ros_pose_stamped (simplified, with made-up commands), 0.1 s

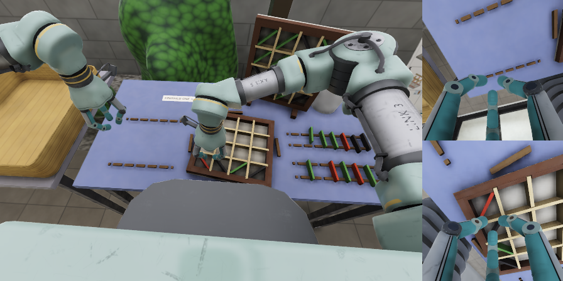R 382 31 70, 0 2 -100, 54 -84 -2, 22, tips 0 -18 147, 17 10 147, -16 9 148. L 414 328 176, 0 0 -100, 21 -98 0, 21, tips 0 18 147, 17 -9 147, -16 -9 147. Base. Camera 95 8 599, 54 4 -84, 7 -100 0
right_pose: {position: {x: 0.3820, y: 0.0311, z: 0.0701}, orientation: {x: -0.959, y: -0.282, z: -0.003, w: 0.009}}
right_gripper: {position: 0.0219}
right_thumb: {thumb_x: 0.0000, thumb_y: -0.0182, thumb_z: 0.1467}
right_index: {index_x: 0.0172, index_y: 0.0095, index_z: 0.1474}
right_middle: {middle_x: -0.0163, middle_y: 0.0094, middle_z: 0.1475}
left_pose: {position: {x: 0.4137, y: 0.3282, z: 0.1756}, orientation: {x: 0.994, y: 0.105, z: -0.002, w: 0.002}}
left_gripper: {position: 0.0209}
left_thumb: {thumb_x: 0.0000, thumb_y: 0.0181, thumb_z: 0.1470}
left_index: {index_x: 0.0167, index_y: -0.0092, index_z: 0.1472}
left_middle: {middle_x: -0.0158, middle_y: -0.0091, middle_z: 0.1465}
base: {forward: 0.0000, left: 0.0000, turn_left: 0.000}

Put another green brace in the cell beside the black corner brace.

right_pose: {position: {x: 0.4036, y: -0.0299, z: 0.0719}, orientation: {x: -0.974, y: -0.228, z: -0.012, w: 0.011}}
right_gripper: {position: 0.0204}
right_thumb: {thumb_x: 0.0000, thumb_y: -0.0180, thumb_z: 0.1467}
right_index: {index_x: 0.0156, index_y: 0.0090, index_z: 0.1463}
right_middle: {middle_x: -0.0159, middle_y: 0.0091, middle_z: 0.1469}
left_pose: {position: {x: 0.4140, y: 0.3276, z: 0.1755}, orientation: {x: 0.994, y: 0.105, z: -0.002, w: 0.001}}
left_gripper: {position: 0.0205}
left_index: {index_x: 0.0163, index_y: -0.0091, index_z: 0.1470}
left_middle: {middle_x: -0.0161, middle_y: -0.0091, middle_z: 0.1466}
base: {forward: 0.0000, left: -0.0001, turn_left: 0.000}
